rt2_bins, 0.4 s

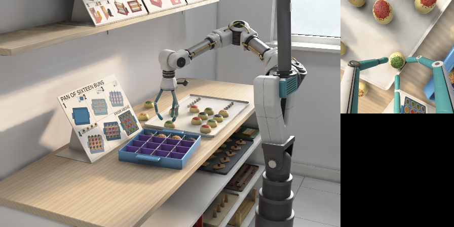R 593 -79 57, 0 0 -100, -16 99 0, 56, tips 0 -34 200, 30 17 199, -30 17 200. Base. Camera -609 1709 821, 53 -79 -33, -83 -55 0

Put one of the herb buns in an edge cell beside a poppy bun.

0 128 127 112 128 128 128 189 128 131 128 125 126 128 132 125 127 128 128 128
